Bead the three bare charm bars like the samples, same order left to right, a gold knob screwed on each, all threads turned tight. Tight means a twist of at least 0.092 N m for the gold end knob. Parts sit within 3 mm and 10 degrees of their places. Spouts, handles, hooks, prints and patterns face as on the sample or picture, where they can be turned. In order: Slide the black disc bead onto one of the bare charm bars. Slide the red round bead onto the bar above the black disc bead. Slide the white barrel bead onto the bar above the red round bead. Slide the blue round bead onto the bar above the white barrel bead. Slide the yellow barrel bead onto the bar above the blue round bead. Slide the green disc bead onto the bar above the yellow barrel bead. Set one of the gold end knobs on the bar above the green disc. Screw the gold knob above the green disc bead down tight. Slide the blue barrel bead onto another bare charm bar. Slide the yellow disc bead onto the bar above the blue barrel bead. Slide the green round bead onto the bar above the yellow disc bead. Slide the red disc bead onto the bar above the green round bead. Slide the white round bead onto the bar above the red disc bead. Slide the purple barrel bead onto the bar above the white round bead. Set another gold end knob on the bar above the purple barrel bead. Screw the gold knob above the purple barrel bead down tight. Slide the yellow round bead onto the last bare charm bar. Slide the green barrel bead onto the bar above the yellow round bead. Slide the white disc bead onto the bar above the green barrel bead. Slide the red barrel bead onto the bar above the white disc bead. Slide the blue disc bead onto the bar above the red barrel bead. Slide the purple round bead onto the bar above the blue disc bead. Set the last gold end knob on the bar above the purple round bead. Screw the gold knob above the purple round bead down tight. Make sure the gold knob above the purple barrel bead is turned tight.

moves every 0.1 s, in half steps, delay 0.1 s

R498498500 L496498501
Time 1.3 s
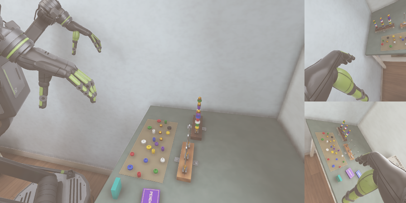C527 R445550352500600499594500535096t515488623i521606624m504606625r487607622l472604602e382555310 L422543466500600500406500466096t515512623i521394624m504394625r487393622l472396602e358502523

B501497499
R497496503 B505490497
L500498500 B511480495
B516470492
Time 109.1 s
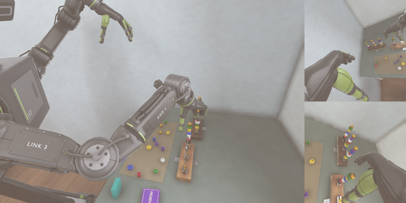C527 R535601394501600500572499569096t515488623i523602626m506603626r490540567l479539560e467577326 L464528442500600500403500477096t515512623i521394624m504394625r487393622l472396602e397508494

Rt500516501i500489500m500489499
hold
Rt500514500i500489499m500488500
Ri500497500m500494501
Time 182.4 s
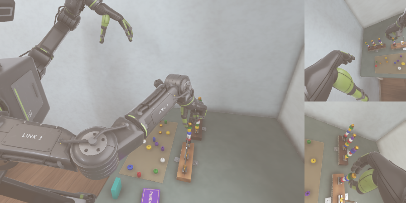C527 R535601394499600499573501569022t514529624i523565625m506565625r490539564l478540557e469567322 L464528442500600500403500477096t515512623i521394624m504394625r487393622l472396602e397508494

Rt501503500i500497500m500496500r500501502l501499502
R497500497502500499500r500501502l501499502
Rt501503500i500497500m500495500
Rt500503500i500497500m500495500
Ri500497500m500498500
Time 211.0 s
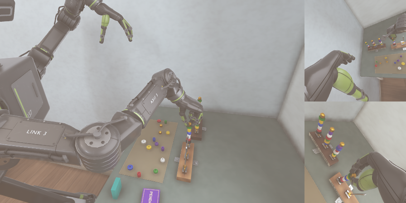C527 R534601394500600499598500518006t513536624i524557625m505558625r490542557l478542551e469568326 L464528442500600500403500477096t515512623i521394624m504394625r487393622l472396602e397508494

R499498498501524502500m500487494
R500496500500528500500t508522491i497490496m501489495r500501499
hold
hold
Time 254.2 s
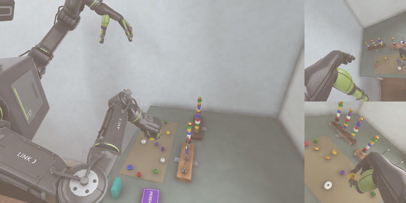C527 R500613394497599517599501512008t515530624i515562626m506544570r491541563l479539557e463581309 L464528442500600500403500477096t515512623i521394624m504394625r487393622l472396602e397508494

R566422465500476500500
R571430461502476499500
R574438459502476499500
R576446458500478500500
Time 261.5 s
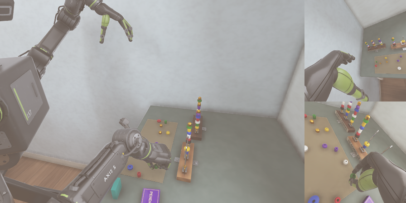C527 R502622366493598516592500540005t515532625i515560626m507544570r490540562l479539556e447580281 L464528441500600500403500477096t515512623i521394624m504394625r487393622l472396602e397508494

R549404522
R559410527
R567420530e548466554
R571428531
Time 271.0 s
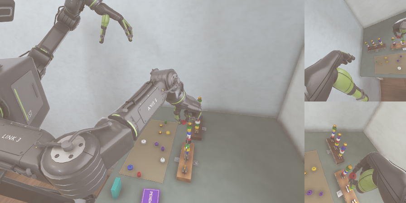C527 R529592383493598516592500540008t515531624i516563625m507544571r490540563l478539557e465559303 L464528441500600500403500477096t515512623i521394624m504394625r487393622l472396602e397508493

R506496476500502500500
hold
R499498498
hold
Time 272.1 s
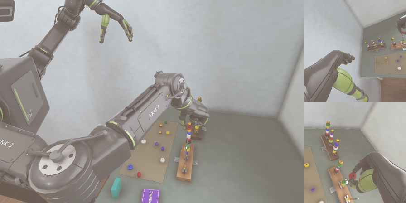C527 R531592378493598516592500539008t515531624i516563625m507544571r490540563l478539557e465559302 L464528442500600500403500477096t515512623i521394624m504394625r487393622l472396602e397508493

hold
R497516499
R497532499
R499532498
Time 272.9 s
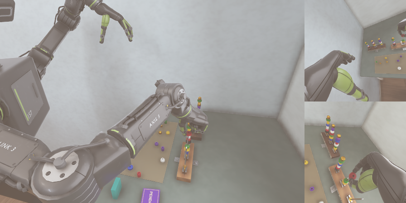C527 R531600378493598516592500539008t516531624i515563625m507544570r490541562l478539557e464563302 L464528442500600500403500477096t515512623i521394624m504394625r487393622l472396602e397508493

R497530499e501508502
R499538498e497512499
R497542499e498516501
R498532501
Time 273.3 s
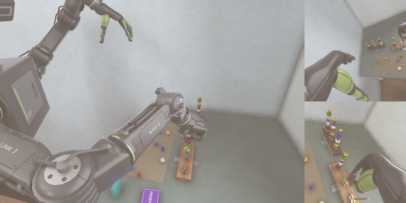C527 R531609378493598516592500539008t516531624i515563625m507544570r490541562l478539557e464566301 L464528442500600500403500477096t515512623i521394624m504394625r487393622l472396602e397508494

R498518501t500503500
Rt500501500i500499500
Rt500499500i500501500
Rt500497500i500503500
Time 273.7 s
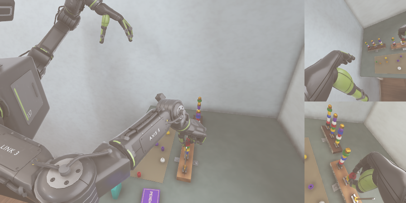C527 R531611378493598516592500539009t516530624i515564625m507544570r490541562l478539557e464567301 L464528442500600500403500477096t515512623i521394624m504394625r487393622l472396602e397508494

hold
hold
Ri500501500m500500502r500500502l500500502
Rt500499500i500501500
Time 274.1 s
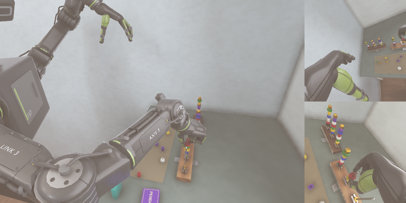C527 R531611378493598516592500539013t515528624i515566625m507544571r490541563l478539558e464567301 L464528442500600500403500477096t515512623i521394624m504394625r487393622l472396602e397508494

Rm499499503r500500502
Rm499500502r500500502l501500501
Rm500500502
R497494499
R497470499m500500501r500499501l500500501
R496440500t500501500
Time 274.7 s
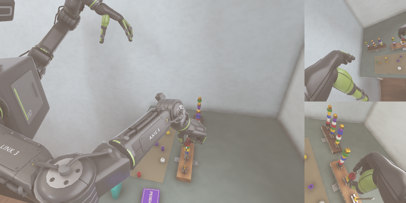C527 R531609378493598516592500539013t515527624i515567625m506544574r490541566l479539559e464566301 L464528442500600500403500477096t515512623i521394624m504394625r487393622l472396602e397508494

R487416500t500504499i500497499m500500499r500500499l500500499
R473412502t500501500i499500500m500500501r499500500l500499500
R443448502t500503500i500498500m500500499r500500499l500500499
R419498501t500502500i500498500m500500498r500500498l500500499e481498462
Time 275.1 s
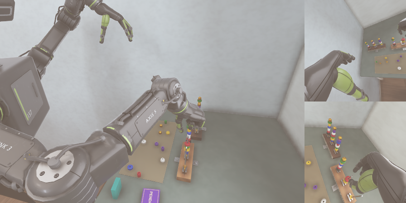C527 R524594378493598516592500539011t515529624i515566625m506543574r490540565l478539559e463560298 L464528442500600500403500477096t515512623i521394624m504394625r487393622l472396602e397508494

R419542501m500500497l501501498e479516461
R434570501t500498500i499500500m500500501r500500501l501500501e484526474
R451590501i500501500l500500502
R464592501r500500502
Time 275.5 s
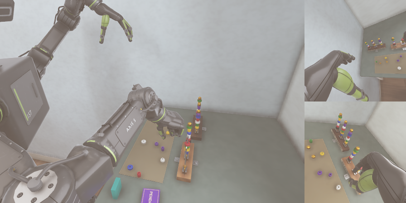C527 R510608378493599516592500539010t515529624i515565625m507543573r490540565l479539559e459565291 L464528441500600500403500477096t515512623i521394624m504394625r487393622l472396602e397508493

R477586500
R487572500
R494548500
R496526500
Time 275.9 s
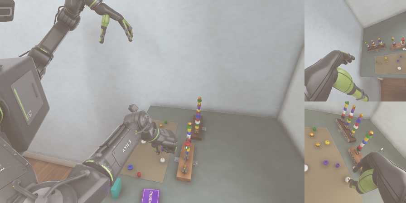C527 R507623379493598516592500539011t515528624i515566625m506543574r490540566l478539560e457573291 L464528441500600500403500477096t515512623i521394624m504394625r487393622l472396602e397508493

R497510499
hold
hold
hold
R498512501
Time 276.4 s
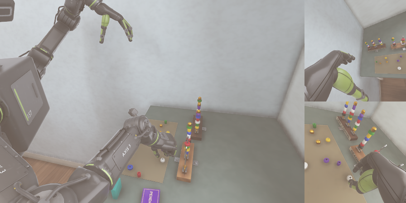C527 R507625378493598516592500539011t515528624i515566625m506543574r490540566l478539560e457573291 L464528442500600500403500477096t515512623i521394624m504394625r487393622l472396602e397508493

R499526503
R498532501
R500526500t500505500i500497500
R498518501
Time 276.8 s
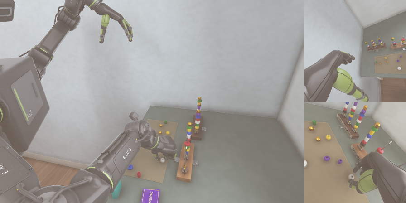C527 R507631379493598516592500539011t515529624i515565625m506543574r490540566l478539560e456576292 L464528442500600500403500477096t515512623i521394624m504394625r487393622l472396602e397508493

R498508501i500496500
Rt500504500i500496500
Rt500499500i500498500
Rt500503499i500498499m500500499r500500499l501500499
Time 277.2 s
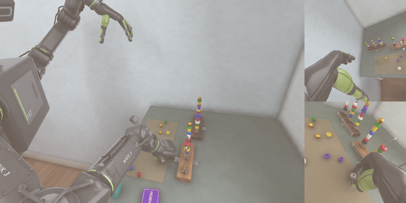C527 R507633379493598516592500539005t516533625i515562626m506543574r490540566l478539560e456577292 L464528442500600500403500477096t515512623i521394624m504394625r487393622l472396602e397508493

Rm500500498r500500498l501500498
Rt500505499i500497499m500500497r500500497l500500497
Rm500500497
R498494501r500501498
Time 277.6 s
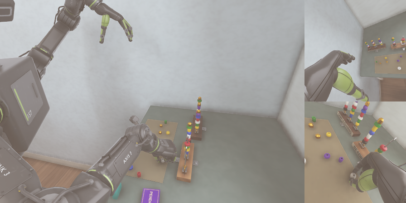C527 R507633379493598516592500539004t516534624i515562625m507544571r490540564l479539557e456577292 L464528442500600500403500477096t515512623i521394624m504394625r487393622l472396602e397508493

R500472500t500503499l501501499e503482497
R502444499e507468497
R513422500
R522412500
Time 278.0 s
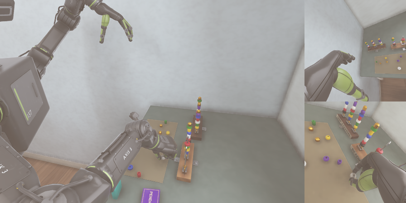C527 R508625379493598516592500539004t516534624i515562625m507544570r490541562l479540556e457572291 L464528441500600500403500477096t515512623i521394624m504394625r487393622l472396602e397508494

R534406500
R542410499
R551414500
R555422498
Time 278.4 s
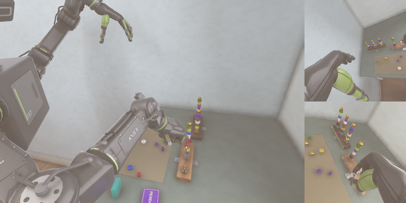C527 R516606378493598516592500539004t516534624i515562625m507544570r490541562l479540556e461564295 L464528442500600500403500477096t515512623i521394624m504394625r487393622l472396602e397508494

R557438498
R553454499500500500500e516474530
R539474500
R523488500
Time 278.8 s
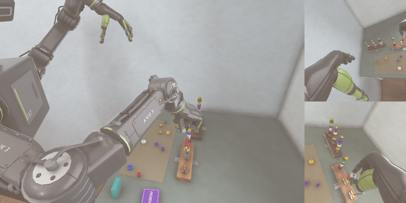C527 R528594378492598516592501540004t516534624i515562625m507544570r490541562l479540556e464559301 L464528442500600500403500477096t515512623i521394624m504394625r487393622l472396602e397508494

R510496498
hold
hold
hold
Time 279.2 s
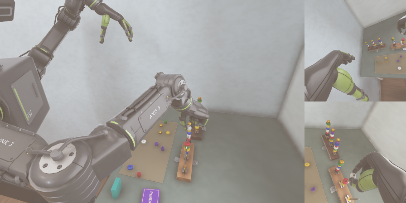C527 R531593378492598516592501540004t516534624i515562625m507544570r490541562l479540556e465559302 L464528442500600500403500477096t515512623i521394624m504394625r487393622l472396602e397508494

R497510499
R497522499
R497524499
R498518501
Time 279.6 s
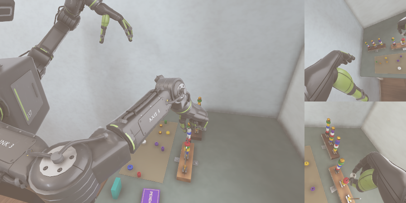C527 R531597378492598516592501539004t516534624i515562625m507544570r490541562l479540556e464561301 L464528442500600500403500477096t515512623i521394624m504394625r487393622l472396602e397508494

R496516501
R496516501
R497528499
R498538501
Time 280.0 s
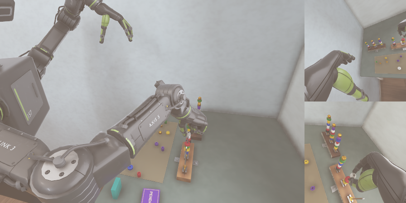C527 R530602378492598516592501539004t516534624i515562625m507544570r490541562l479540556e464563301 L464528442500600500403500477096t515512623i521394624m504394625r487393622l472396602e397508494

R498536501
R498526501t499502500m500500499
R497514499t500501500i500499500
Rt500499500i500501500m500500501
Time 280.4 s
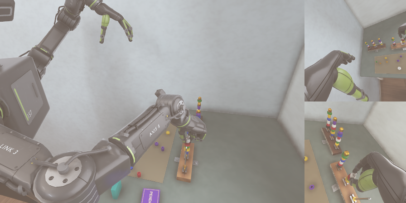C527 R530609378492598516592501539005t515533624i515562625m507544570r490541562l479540556e464566301 L464528442500600500403500477096t515512623i521394624m504394625r487393622l472396602e397508494

Rt501498500i500503500m500500501
hold
hold
Rt500498500m500500502r500500502l500499501
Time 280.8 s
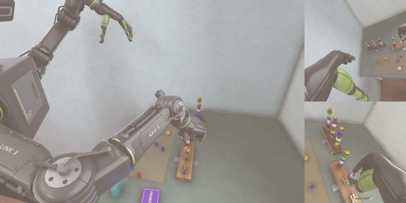C527 R530609378492598516592501539008t516531624i515564625m507544571r490541562l479540556e464566301 L464528442500600500403500477096t515512623i521394624m504394625r487393622l472396602e397508494

Rt499498500l500500502
Rt499498500m500500502r500500502l500499502
Rm499500502r500500502l500500502
hold
R498492501r500499501l500500501
R498472501m500500501
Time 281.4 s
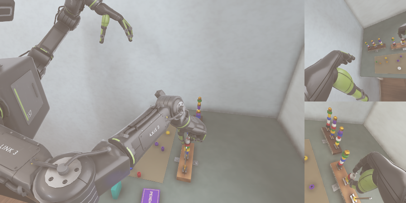C527 R530608378492598516592501539011t515529624i515565625m506544574r490541565l479540559e464566301 L464528442500600500403500477096t515512623i521394624m504394625r487393622l472396602e397508494

R495452504t500501500
R473462519t500504499i500497499m500500499r500500499l500500499
R447490535t500501500i500501500m501500500r500500501l501500500e499492498
R435524544t500503499i500498499m500500499r500500499l500500499e501504504
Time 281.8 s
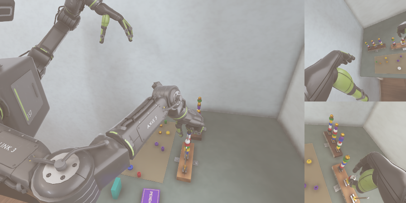C527 R525602382493598516592501539008t515531624i516564625m506543574r490540565l479539559e464563301 L464528441500600500403500477096t515512623i521394624m504394625r487393622l472396602e397508494

R435546544i500498500m500500498r500501498l500500498
R439564542i500498500m500500497r500500497
R448566537m500500497r500501498l500500498
R459564528r500500498
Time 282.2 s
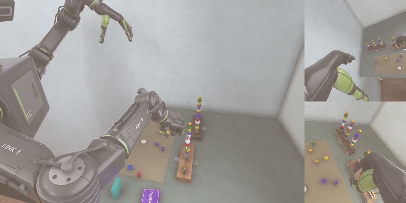C527 R512615391493598516592501539005t515533623i516562625m507544571r490540563l478539557e464569303 L464528442500600500403500477096t515512623i521394624m504394625r487393622l472396602e397508494

R468556518t500497501i500502501m500500504r500500503l501500503
R480540510t500500501i500499500m500500503r500500502l501500502
R491524505t500497501i500501500l500500502
Ri499500500m500500501r500500501l500500501
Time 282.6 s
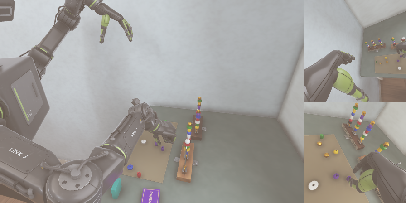C527 R508624394493598516592501539007t515532624i516563625m507543573r490541565l479539559e463574304 L464528442500600500403500477096t515512623i521394624m504394625r487393622l472396602e397508494

hold
R499498498
hold
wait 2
R497512499
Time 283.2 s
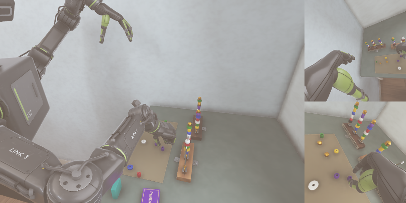C527 R508625394493598516592501539009t515530624i515564625m507543574r490540566l479539559e463575304 L464528442500600500403500477096t515512623i521394624m504394625r487393622l472396602e397508494

R497528499
R497532499
R498526501t500506500i501495500e500506504
R498518501
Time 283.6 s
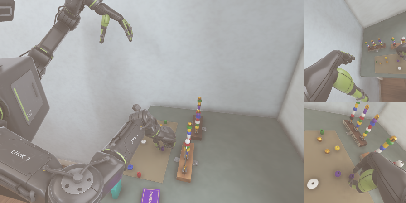C527 R508631394492598516592501539007t515531625i515563626m507543574r490540566l479539560e462577305 L464528442500600500403500477096t515512623i521394624m504394625r487393622l472396602e397508494

R498508501i501495500
R497504499t500501500i500499500
R497500499t500503499i500496499m500500499r500500499l500500499
Rm500500497r500500498l500500498
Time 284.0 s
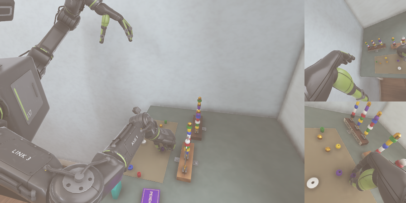C527 R508633394493598516592501539003t515534625i516560626m507543574r490540565l479539559e462577305 L464528442500600500403500477096t515512623i521394624m504394625r487393622l472396602e397508494

Rt500505499i500495499r500500497l500500497
Rm500500497
Rr499500498
R498494501m500500498l500501499
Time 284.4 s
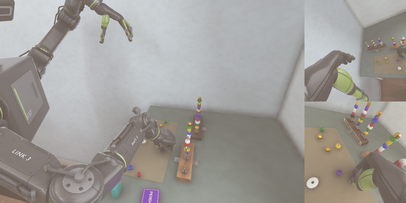C527 R508633394493598516592501539002t515535625i516559626m507544570r490540562l479539557e462577305 L464528442500600500403500477096t515512623i521394624m504394625r487393622l472396602e397508494

R499470498
R503442497
R513420489
R525408480
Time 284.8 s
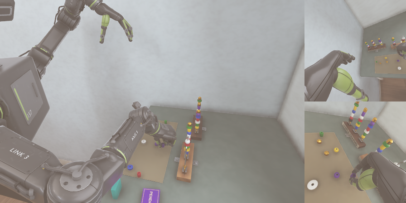C527 R509622393493598516592500539002t515535625i516559626m507544569r490540562l478540556e463573304 L464528442500600500403500477096t515512623i521394624m504394625r487393622l472396602e397508494

R535406474
R542412469e506450493
R550418464
R555426458
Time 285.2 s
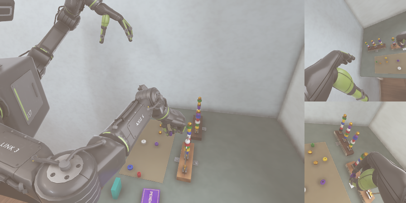C527 R519603387493598516592501539002t515535625i516559626m507544569r490540562l478540556e464563301 L464528442500600500403500477096t515512623i521394624m504394625r487393622l472396602e397508494

R553442459
R549460465
R535478474
R520490484
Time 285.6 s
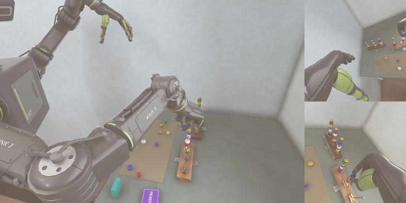C527 R529594379492598516592501540002t515535625i516559626m507544569r490540562l478540556e464559301 L464528442500600500403500477096t515512623i521394624m504394625r487393622l472396602e397508494

R508496493
hold
hold
R498506501501500497500
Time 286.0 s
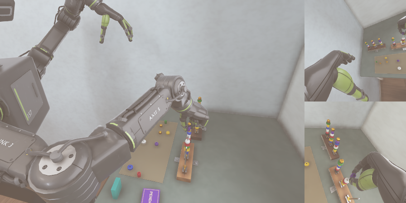C527 R531594378492598516592501540002t515535625i516559626m507544569r490540562l478540556e464559302 L464528442500600500403500477096t515512623i521394624m504394625r487393622l472396602e397508494

R498514501500500496500
R498518501
R498518501
R498516501
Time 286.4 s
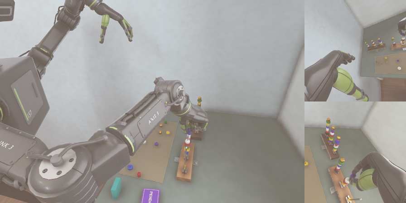C527 R531598378494598516592499540002t515535625i516559626m507544569r490540562l478540556e464561301 L464528442500600500403500477096t515512623i521394624m504394625r487393622l472396602e397508494

R498514501
R496518500
R496522500
R497520499
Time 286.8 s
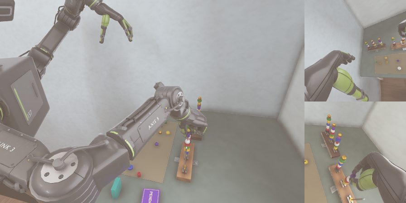C527 R530603378494598516592499540002t515535625i516559626m507544569r490540562l478540556e464563301 L464528442500600500403500477096t515512623i521394624m504394625r487393622l472396602e397508494

R500514500t501503499i501497499
Rt500501500i500499500
Rt500499500i500501500
Rt500497500i500503500
